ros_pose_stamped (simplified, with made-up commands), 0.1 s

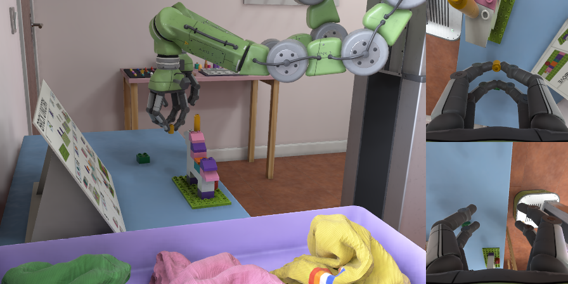R 438 -341 150, 0 0 -100, -100 3 0, 71, tips 18 -43 146, 18 44 147, -18 43 147, -18 -43 147. L 537 -100 140, 1 0 -100, 96 28 1, 9, tips 19 11 145, 18 -13 145, -18 -5 142, -18 5 142. Base. Camera 849 1069 460, -34 -90 -29, -94 35 3
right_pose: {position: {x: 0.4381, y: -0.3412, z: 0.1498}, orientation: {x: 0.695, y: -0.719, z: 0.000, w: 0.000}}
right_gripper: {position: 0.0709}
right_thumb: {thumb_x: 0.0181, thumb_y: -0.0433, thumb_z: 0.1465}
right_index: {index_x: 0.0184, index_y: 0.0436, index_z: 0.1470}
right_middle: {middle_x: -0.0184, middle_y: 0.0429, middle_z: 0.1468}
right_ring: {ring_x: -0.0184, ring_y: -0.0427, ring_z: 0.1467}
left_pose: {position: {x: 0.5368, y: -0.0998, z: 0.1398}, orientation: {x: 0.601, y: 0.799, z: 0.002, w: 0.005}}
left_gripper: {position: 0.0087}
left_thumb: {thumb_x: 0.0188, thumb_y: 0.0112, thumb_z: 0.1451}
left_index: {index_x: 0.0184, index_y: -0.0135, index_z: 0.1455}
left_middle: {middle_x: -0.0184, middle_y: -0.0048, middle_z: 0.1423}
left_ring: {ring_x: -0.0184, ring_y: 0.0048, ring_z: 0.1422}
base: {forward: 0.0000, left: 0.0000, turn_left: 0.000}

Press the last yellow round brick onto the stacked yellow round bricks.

right_pose: {position: {x: 0.4384, y: -0.3414, z: 0.1497}, orientation: {x: 0.695, y: -0.719, z: 0.000, w: 0.001}}
right_gripper: {position: 0.0712}
right_thumb: {thumb_x: 0.0181, thumb_y: -0.0425, thumb_z: 0.1468}
right_index: {index_x: 0.0184, index_y: 0.0433, index_z: 0.1470}
right_middle: {middle_x: -0.0184, middle_y: 0.0432, middle_z: 0.1468}
right_ring: {ring_x: -0.0184, ring_y: -0.0431, ring_z: 0.1467}
left_pose: {position: {x: 0.5240, y: -0.0785, z: 0.1813}, orientation: {x: 0.506, y: 0.863, z: 0.000, w: -0.001}}
left_gripper: {position: 0.0000}
left_thumb: {thumb_x: 0.0179, thumb_y: -0.0138, thumb_z: 0.1311}
left_index: {index_x: 0.0184, index_y: 0.0235, index_z: 0.1225}
left_middle: {middle_x: -0.0184, middle_y: 0.0222, middle_z: 0.1242}
left_ring: {ring_x: -0.0184, ring_y: -0.0222, ring_z: 0.1241}
base: {forward: 0.0000, left: -0.0001, turn_left: 0.000}
